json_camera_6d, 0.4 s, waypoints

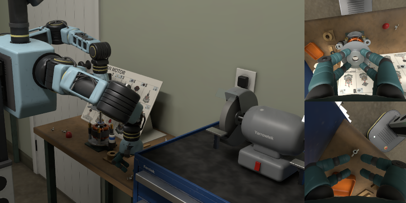R -77 256 1367, -4 95 32, -99 -7 10, 19, tips 19 -17 109, 19 18 110, -19 18 109, -19 -18 110. L -213 8 1553, -4 95 32, -59 -28 75, 20, tips 19 18 129, 19 -18 130, -19 -17 130, -19 18 130. Base. Camera 705, 3 -95 -32
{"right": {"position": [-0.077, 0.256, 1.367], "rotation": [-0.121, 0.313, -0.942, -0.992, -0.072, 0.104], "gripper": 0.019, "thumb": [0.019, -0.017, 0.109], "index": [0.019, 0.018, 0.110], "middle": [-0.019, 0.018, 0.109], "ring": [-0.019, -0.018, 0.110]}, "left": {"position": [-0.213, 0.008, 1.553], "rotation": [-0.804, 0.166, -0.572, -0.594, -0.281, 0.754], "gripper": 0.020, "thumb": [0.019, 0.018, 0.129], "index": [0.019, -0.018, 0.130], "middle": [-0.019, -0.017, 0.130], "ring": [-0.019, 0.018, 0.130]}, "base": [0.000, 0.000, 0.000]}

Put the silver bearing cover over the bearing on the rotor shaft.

{"right": {"position": [-0.078, 0.256, 1.367], "rotation": [-0.129, 0.313, -0.941, -0.991, -0.072, 0.112], "gripper": 0.019, "thumb": [0.019, -0.018, 0.108], "index": [0.019, 0.018, 0.110], "middle": [-0.019, 0.018, 0.109], "ring": [-0.019, -0.018, 0.110]}, "left": {"position": [-0.213, 0.026, 1.561], "rotation": [-0.803, 0.164, -0.572, -0.594, -0.281, 0.753], "gripper": 0.005, "thumb": [0.019, 0.006, 0.126], "index": [0.019, 0.002, 0.121], "middle": [-0.019, 0.001, 0.122], "ring": [-0.019, -0.001, 0.122]}, "base": [0.000, 0.000, 0.000]}
